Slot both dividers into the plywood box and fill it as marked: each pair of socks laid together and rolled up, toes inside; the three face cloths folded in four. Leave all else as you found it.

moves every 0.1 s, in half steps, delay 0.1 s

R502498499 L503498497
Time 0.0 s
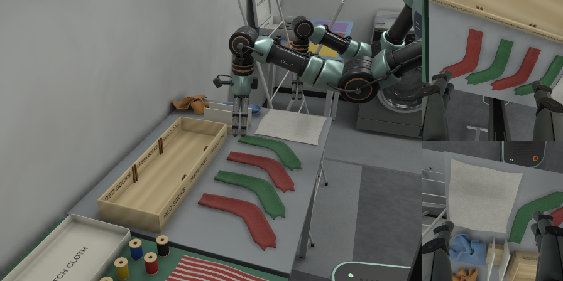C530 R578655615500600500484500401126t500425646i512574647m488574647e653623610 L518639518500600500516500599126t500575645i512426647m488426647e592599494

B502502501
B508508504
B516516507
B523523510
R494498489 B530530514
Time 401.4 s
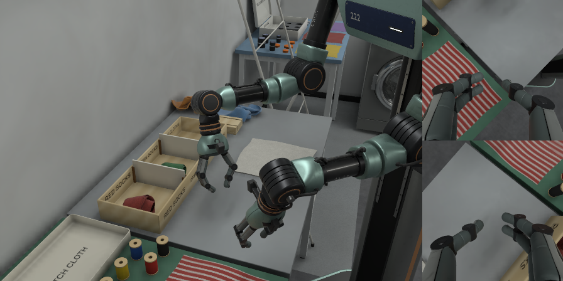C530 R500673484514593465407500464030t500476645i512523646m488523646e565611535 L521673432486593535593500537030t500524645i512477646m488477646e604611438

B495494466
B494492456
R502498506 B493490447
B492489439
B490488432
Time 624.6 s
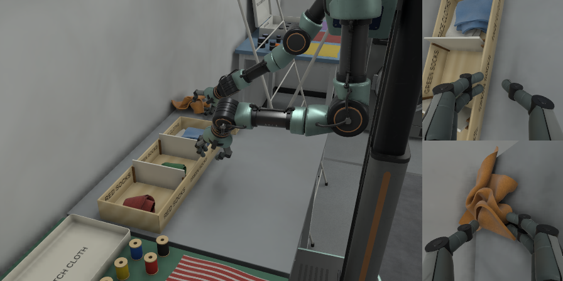C530 R484693660446562557566573484043t500470645i512530646m488529646e574605609 L495676530481585550592533478030t500524646i512477647m488477647e581614476

R506502498t500504500i500497500m500497500
R506502498t500509498i500493499m500494499
R506504498t500510498m500494499
R504502499499502498500t500512496i500489497m500491498
R503500500497502497500t500511497i500490498m500491498
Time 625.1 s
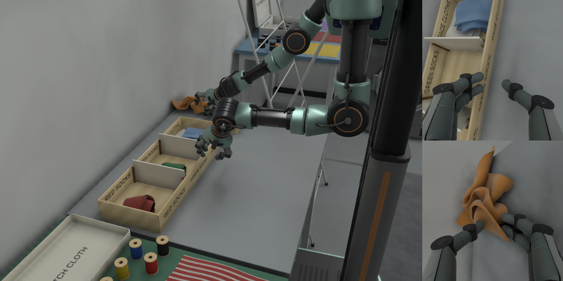C530 R485694659446562557566573484024t500480644i512521646m488520645e574605609 L495676530481585550592533478030t500524646i512477647m488477647e581614476

R503500500496500495500t500509497i500491498m500492498
R503498500496500495500t500502501i500497500m500497500
R504498499497500497500t500497503i500501502m500501502
R504498499497500497500t500497503i500501502m500501502
Rt500499501
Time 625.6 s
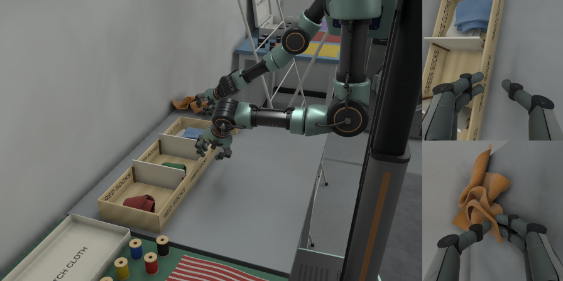C530 R485695659448566555569570481008t500488643i512513645m488513645e574605610 L495676530481585550592533478030t500524646i512477647m488477647e581614476

R503498500499500498500t500502500i500498500m500498500
Ri500497500
Rt500502500m500498500
Rt500502500m500498500
Rt500502500i500498500m500497500
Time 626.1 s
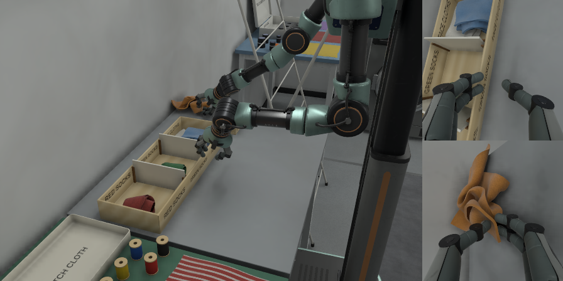C530 R485695659449567554570569480005t500489643i512511645m488511645e574605610 L495676530481585550592533478030t500524646i512477647m488477647e581614476

Ri500498499
Rt500502499i500497499
Rt500502499m500498499
hold
Rt500502500
Rm500499500
hold
Ri500498500m500498500
hold
Rt500502500
hold
Rt500503499i500498499m500498499
R503492500500502500500i500497499m500497499
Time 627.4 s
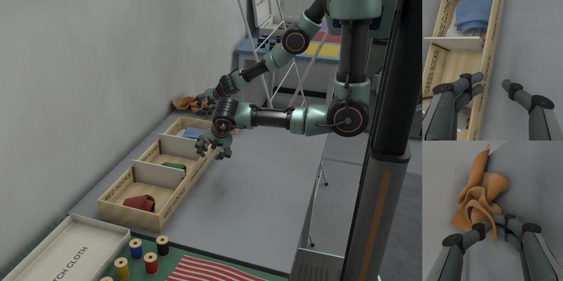C530 R485695659449567554570569480000t500492644i512508645m488508645e574605610 L495676530481585550592533478030t500524646i512477647m488477647e581614476

R504484502498502501500t500503499
R506474501495502504500
R507462502492504506500
R510454502488506507500
R511452504488506507500
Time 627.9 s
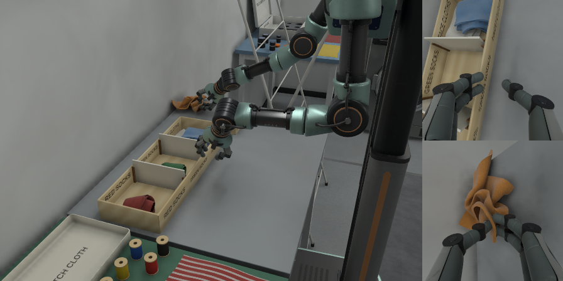C530 R486687660449568552566570474000t500493644i512508645m488508645e583609608 L495676530481585550592533478030t500524646i512477647m488477647e581614476

R511450504488508510500
R513450503485508510500
R517448502482510510500
R520446502481514511500
R524444501478516511500t500504499i500497499m500496499
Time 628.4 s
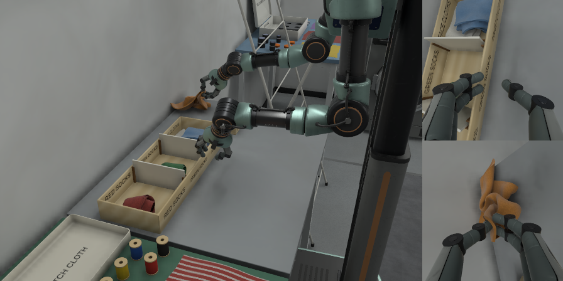C530 R490674660447571546557570457000t500493644i512508645m488508645e594613608 L495676530481585550592533478030t500524646i512477647m488477647e581614476

R527440501475518510500t500503499m500497499
R527440498475518510500t500504499m500496499
R526440497475518513500t500505497i500495498m500494498
R525446495476518512500t500507497i500494498m500493498
R525446492476518512500t500505498i500495499m500494498
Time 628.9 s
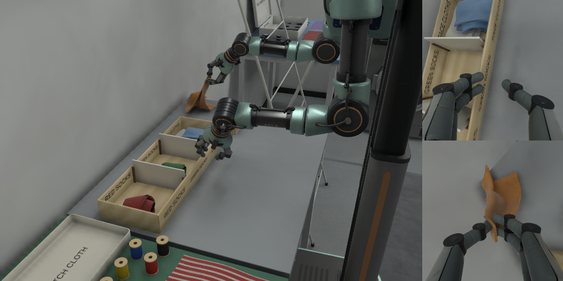C530 R497658659446575538540562433000t500493644i512507645m488508646e604614612 L495676530481585550592533478030t500524646i512477647m488477647e581614476

R525448492477518514500t500504498i500496499m500496498
R525448492477518514500i500497499
R526448491476518512500t500504499
R528450490476518512500m500496499
R528450490476518512500
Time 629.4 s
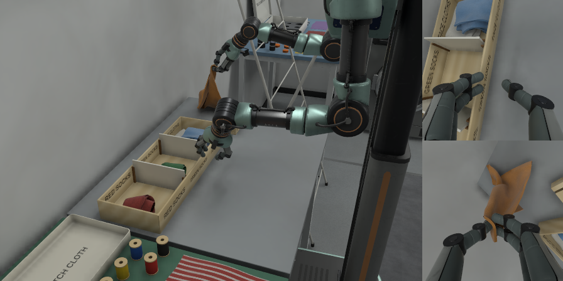C530 R503646657443576531522551417000t500493644i512507646m488508646e611613616 L495676530481585550592533478030t500524646i512477647m488477647e581614476

R528452490476518512500t500505498i500496499
R526452491478518511500m500495498
R526454491476516509500
R525456490475516510500
R527454488475516510500
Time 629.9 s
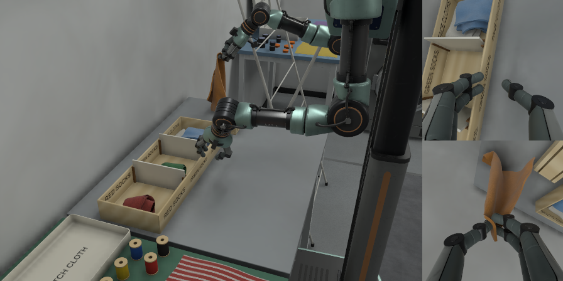C530 R510633655440576524503532405000t500493645i512506646m488508646e619610626 L495676530481585550592533478030t500524646i512477647m488477647e581614476

R527454483472516510500
R526452478471518511500
R526450475471518511500
R525450474471518511500
R522454474469516510500
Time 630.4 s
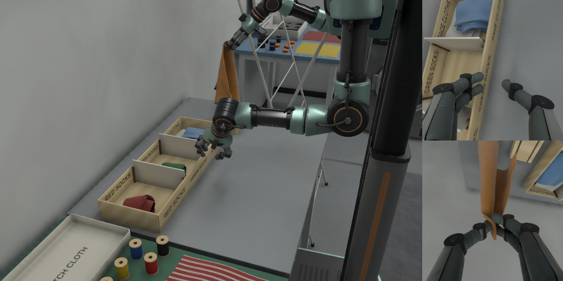C530 R517619648435575513483503402000t500493645i512506646m488508646e631598645 L495676530481585550592533478030t500524646i512477647m488477647e581614476

R522458474471516509500
R519462476474514509500
R515466477478510508500
R512474483484508506500
R510482487487506503500
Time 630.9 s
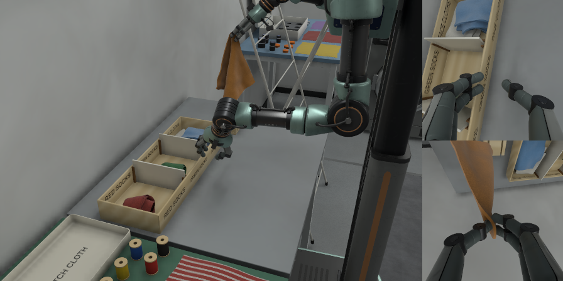C530 R521610642431572505472479406000t500493644i512506646m488508646e637580661 L495676530481585550592533478030t500524646i512477647m488477647e581614476

R505490491491504502500
hold
hold
hold
R503498500
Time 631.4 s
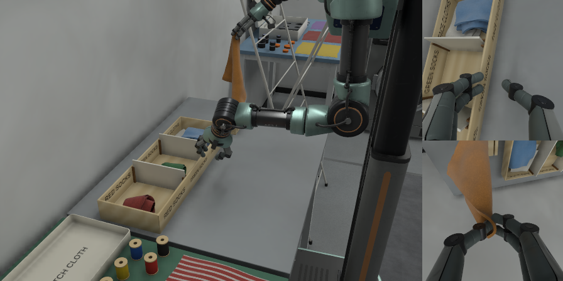C530 R522609641430572503470476408000t500493644i512506646m488508646e638576663 L495676530481585550592533478030t500524646i512477647m488477647e581614476

hold
hold
hold
hold
hold
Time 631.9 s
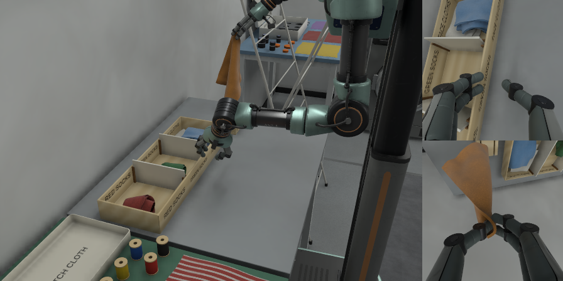C530 R522609641430572503470475408000t500493644i512506646m488508646e638575664 L495676530481585550592533478030t500524646i512477647m488477647e581614476

hold
hold
hold
hold
hold
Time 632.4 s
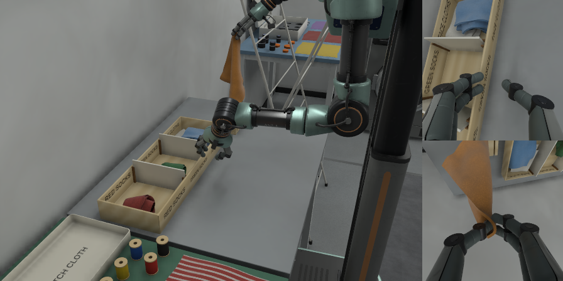C530 R522609641430572503470476408000t500493644i512506646m488508646e638575664 L495676530481585550592533478030t500524646i512477647m488477647e581614476

hold
hold
hold
hold
hold
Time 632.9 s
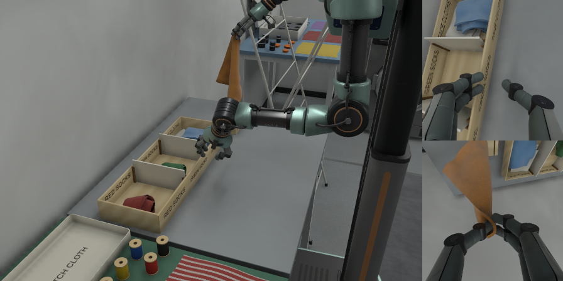C530 R522609641430572503470476408000t500493644i512506646m488508646e638575664 L495676530481585550592533478030t500524646i512477647m488477647e581614476

hold
hold
hold
hold
hold
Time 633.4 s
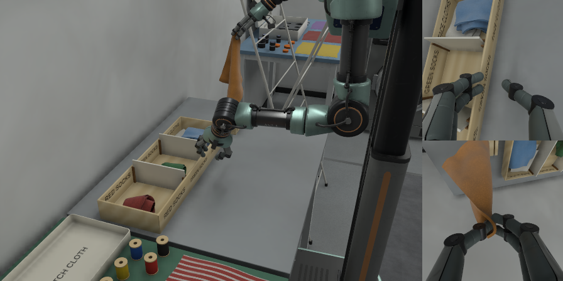C530 R522609641430572503470476408000t500493644i512506646m488508646e638575664 L495676530481585550592533478030t500524646i512477647m488477647e581614476

hold
hold
hold
hold
hold
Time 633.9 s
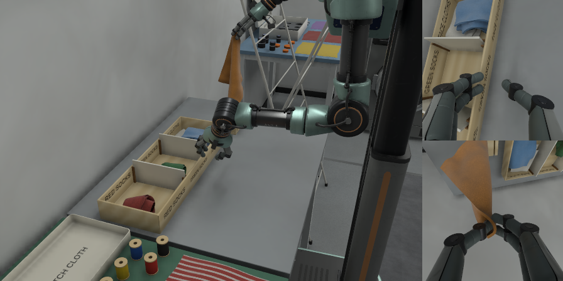C530 R522609641430572503470476408000t500493644i512506646m488508646e638575664 L495676530481585550592533478030t500524646i512477647m488477647e581614476

hold
hold
hold
hold
hold
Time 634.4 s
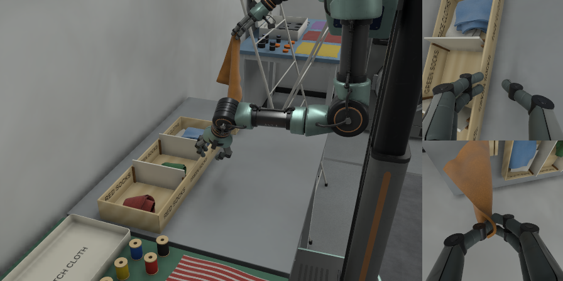C530 R522609641430572503470476408000t500493644i512506646m488508646e638575664 L495676530481585550592533478030t500524646i512477647m488477647e581614476

hold
hold
hold
hold
hold
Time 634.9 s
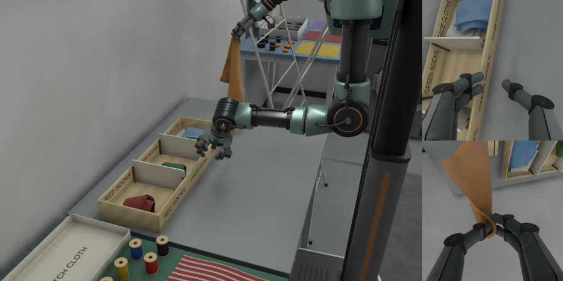C530 R522609641430572503470476408000t500493644i512506646m488508646e638575664 L495676530481585550592533478030t500524646i512477647m488477647e581614476

hold
hold
hold
hold
hold
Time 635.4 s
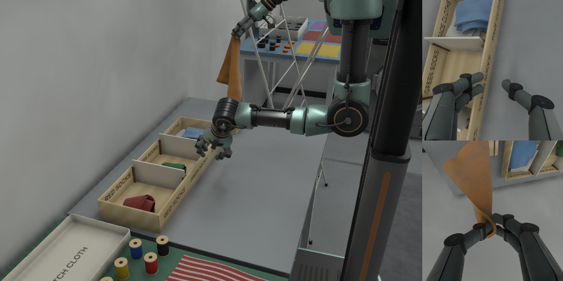C530 R522609641430572503470476408000t500493644i512506646m488508646e638575664 L495676530481585550592533478030t500524646i512477647m488477647e581614476

hold
hold
hold
hold
hold
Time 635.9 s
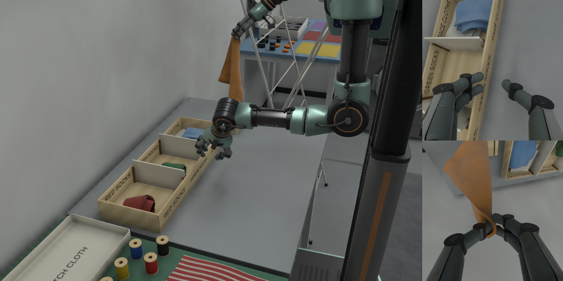C530 R522609641430572503470476408000t500493644i512506646m488508646e638575664 L495676530481585550592533478030t500524646i512477647m488477647e581614476

hold
hold
hold
hold
hold
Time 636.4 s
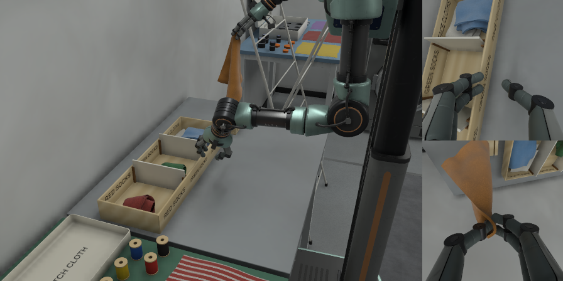C530 R522609641430572503470476408000t500493644i512506646m488508646e638575664 L495676530481585550592533478030t500524646i512477647m488477647e581614476

hold
hold
R500498500
R499498498
R499500498500500500500
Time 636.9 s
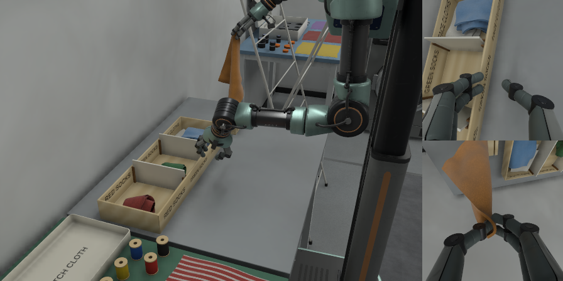C530 R521609640430572504470476408000t500493644i512506646m488508646e638576663 L495676529481585550592533478030t500524646i512477647m488477647e581614476

hold
R505502509
R503502510
R502504509
R500504510500502500500
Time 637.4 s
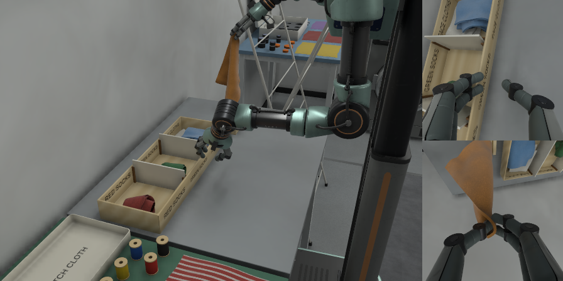C530 R521609639430572504470476407000t500493644i512506646m488508646e637581659 L495676529481584550592533478030t500524646i512477647m488477647e581614476

R498502510
R495498504500500500500m500494498
R495500504m500495498
R495502507
R495504509
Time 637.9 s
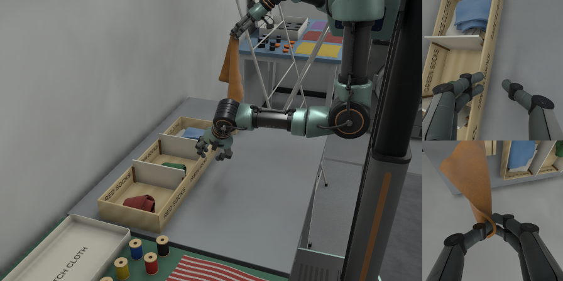C530 R520608638431572505470477407000t500493645i512506646m488507646e635588655 L496676529481584550592533478030t500524646i512477647m488477647e581614476

R496504511
R496502508
R498500504502500499500
R498500501
R496498498
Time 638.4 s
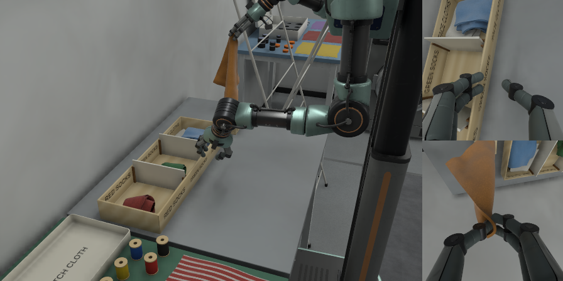C530 R519609639431572505470478407000t500493645i512506646m488507646e633592651 L496676530481585550592533478030t500524646i512477647m488477647e581614476

R495498497
R495498494
R498498494
R499498496502502499500
R499498496
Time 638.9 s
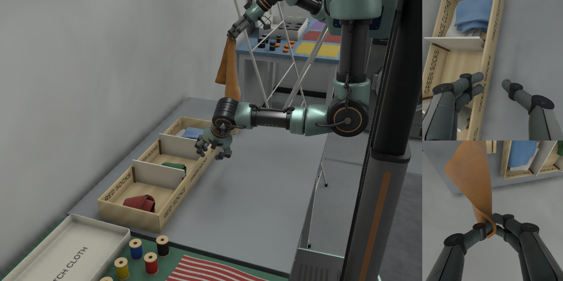C530 R517609638431572506469478407000t500493645i512506646m488507646e630598646 L495676530481585550592533478030t500524646i512477647m488477647e581614476

R499498493
R499498493
R498498494
R496498493
R496498493
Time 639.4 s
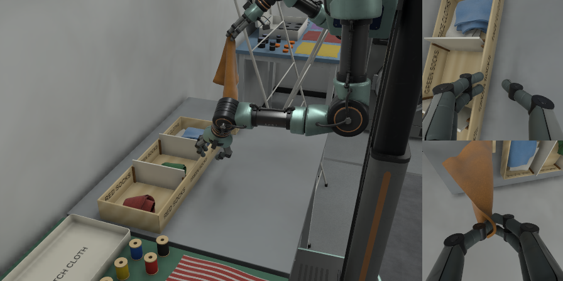C530 R516609637431573506469479407000t500493645i512506646m488507646e627602641 L495676530481585550592533478030t500524646i512477647m488477647e581614476

R495498488
R493498485498500501500
R492496481497502503500
R491496479497502503500
R489496478496500501500
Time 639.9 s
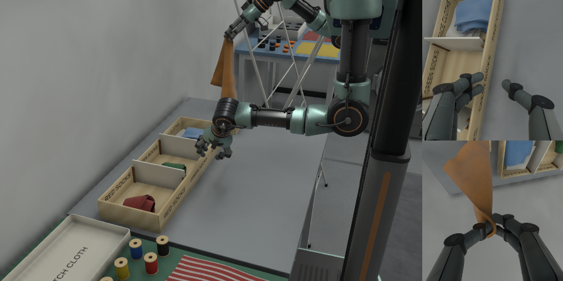C530 R514609633431572505469477408000t500493645i512506646m488507646e624607633 L495676530481585550592533478030t500524646i512477647m488477647e581614476

R492496478496500501500
R494496484496502501500
R495498488
hold
hold
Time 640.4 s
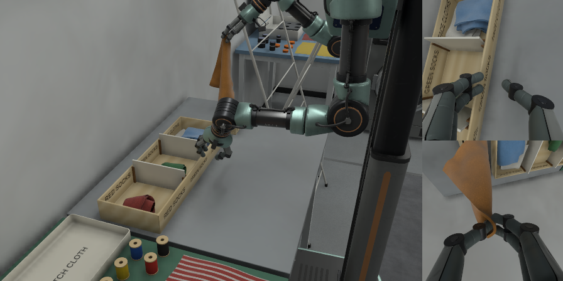C530 R512608629430572503468473409000t500493645i512506646m488507646e618612622 L495676530481585550592533478030t500524646i512477647m488477647e581614476

hold
hold
hold
R503498497
hold
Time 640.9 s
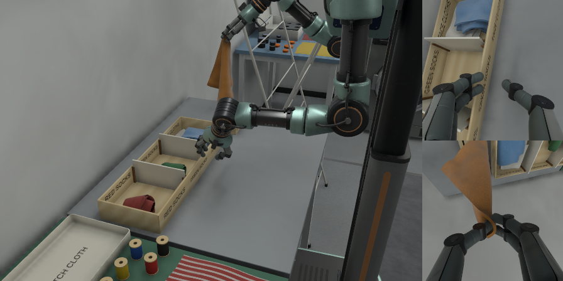C530 R512608629430572503468474409000t500493645i512506646m488507646e618612622 L495676530481585550592533478030t500524646i512477647m488477647e581614476

hold
hold
hold
hold
hold
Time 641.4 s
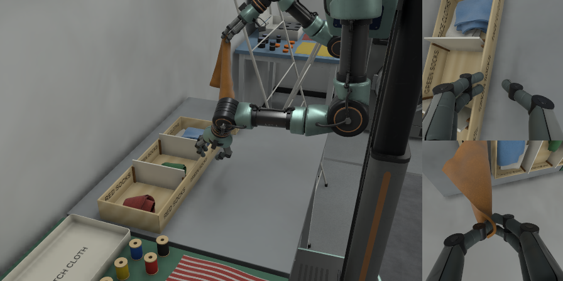C530 R512608629430572504468474409000t500493645i512506646m488507646e618612622 L495676530481585550592533478030t500524646i512477647m488477647e581614476

hold
hold
hold
hold
hold
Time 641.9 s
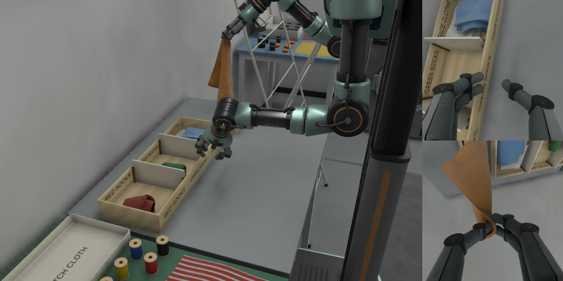C530 R512608629430572503468474409000t500493645i512506646m488507646e618612622 L495676530481585550592533478030t500524646i512477647m488477647e581614476

hold
hold
hold
hold
hold
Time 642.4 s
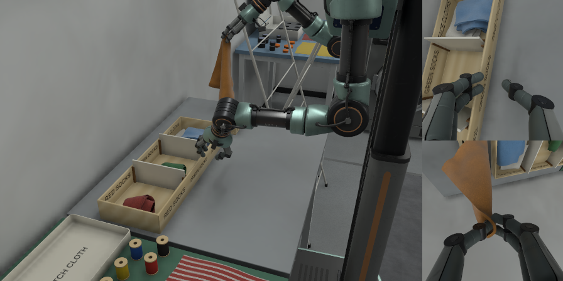C530 R512608629430572503468474409000t500493645i512506646m488507646e618612622 L495676530481585550592533478030t500524646i512477647m488477647e581614476

hold
hold
hold
hold
hold
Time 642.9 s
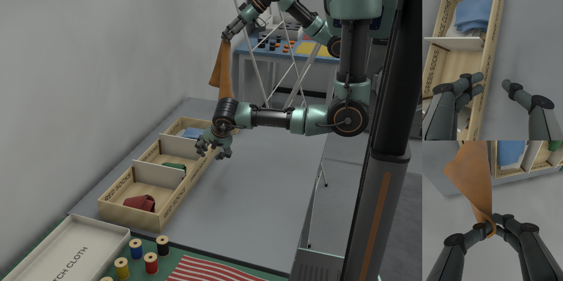C530 R512608629430572503468474409000t500493645i512506646m488507646e618612622 L495676530481585550592533478030t500524646i512477647m488477647e581614476

hold
hold
hold
hold
hold
